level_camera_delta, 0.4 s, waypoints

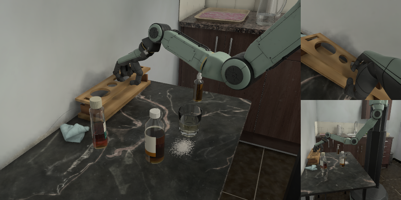R -97 477 1027, -6 100 -2, -89 -5 46, 13, tips 22 34 129, 23 77 131, 8 55 76, -14 52 67. Base. Camera 548, 0 47 88, 100 0 0

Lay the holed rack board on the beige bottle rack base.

R501506501499500501487t502511495i503486493m500500500r500500500 B500500500
